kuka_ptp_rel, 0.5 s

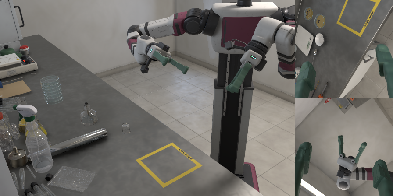R joints -15 78 122 -24 16 62, 429 -262 1192, 73 67 -14, -63 56 -54, 100. L joints 66 0 80 -152 103 -61, 555 -65 1171, 41 -48 -78, -89 -2 -46, 100. Torso joints 823. Camera 1416 -149 1597, -86 -19 -47, -19 98 -6

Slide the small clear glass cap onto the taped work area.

R: PTP_REL {A1 -11.53, A2 -5.82, A3 2.97, A4 12.41, A5 -26.65, A6 7.24}
R: GRIP(84.0)
L: PTP_REL {A1 -12.85, A2 -0.89, A3 17.52, A4 0.40, A5 -4.68, A6 24.78}
L: GRIP(84.0)
SET_torso({t1 1.5})
